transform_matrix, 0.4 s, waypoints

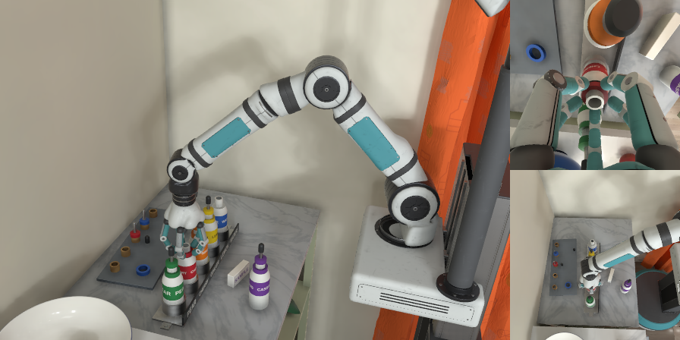R 615 100 144, 1 -1 -100, -69 72 -1, 40, tips 0 -27 146, 25 -8 146, 17 23 146, -17 23 146, -27 -9 147. Base. Camera 139 1166 995, 23 -85 -46, -96 -28 4
matrix: -0.719 -0.695 0.008 0.615 -0.695 0.719 -0.012 0.100 0.003 -0.014 -1.000 0.144; gripper: 0.040; thumb: 0.000 -0.027 0.146; index: 0.025 -0.008 0.146; middle: 0.017 0.023 0.146; ring: -0.017 0.023 0.146; little: -0.027 -0.009 0.147
base: 0.000 0.000 0.000

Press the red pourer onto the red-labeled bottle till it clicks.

matrix: -0.719 -0.695 0.003 0.633 -0.695 0.719 0.001 0.089 -0.003 -0.001 -1.000 0.209; gripper: 0.052; thumb: 0.000 -0.033 0.146; index: 0.032 -0.011 0.146; middle: 0.020 0.027 0.146; ring: -0.021 0.028 0.147; little: -0.032 -0.011 0.147
